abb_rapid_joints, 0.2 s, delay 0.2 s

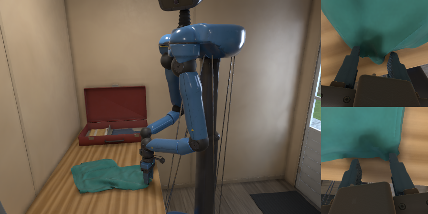R joints -35 -21 100 0 -80 20, 254 -92 36, 0 0 -100, 26 -96 0, 47. L joints -39 -19 99 0 -81 8, 254 76 36, 0 1 -100, -51 -86 -1, 47. Torso joints 840. Base. Camera 297 1166 785, -11 -96 -27, -99 12 -2
T_ROB_R: MoveAbsJ [-35.3,-20.6,100.5,0.1,-79.9,20.0], vmax, fine, tool0;
T_ROB_R: g_MoveTo 47.1;
T_ROB_L: MoveAbsJ [-39.0,-19.0,99.3,-0.3,-80.5,8.4], vmax, fine, tool0;
T_ROB_L: g_MoveTo 47.2;
Set_torso [840.3];
Set_base [0.0,0.0,0.0];

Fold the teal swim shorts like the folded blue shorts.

T_ROB_R: MoveAbsJ [-32.9,-23.2,112.2,0.2,-88.9,12.9], vmax, fine, tool0;
T_ROB_R: g_MoveTo 87.1;
T_ROB_L: MoveAbsJ [-36.2,-21.6,110.7,0.2,-89.1,1.9], vmax, fine, tool0;
T_ROB_L: g_MoveTo 86.4;
